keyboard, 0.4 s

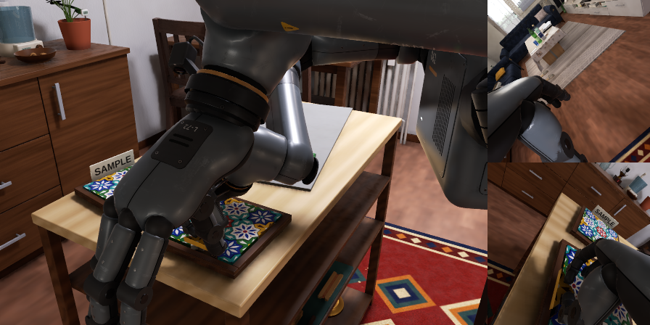R -78 457 645, -1 100 1, -72 -1 69, 4, tips 17 30 108, 25 57 109, 6 45 64, -14 43 56. L -66 243 288, 0 100 -1, 63 0 77, 96, tips 17 13 122, 29 -106 123, 6 -107 125, -18 -107 121. Base. Camera 1285, -1 44 90, 100 1 0

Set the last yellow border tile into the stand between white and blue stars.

R> f2 s3 x4
